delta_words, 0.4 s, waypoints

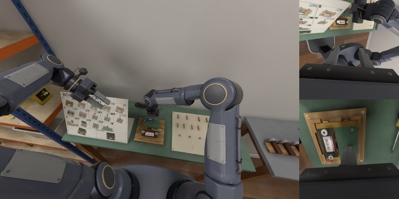R 12 642 391, 0 100 0, 14 0 99, 0. L -204 381 316, 65 75 -11, 74 -66 -11, 50. Base. Camera 1589, 0 74 67, 100 0 0

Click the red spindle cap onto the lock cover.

R down 9 L right 0 tipaway 0 B500500500
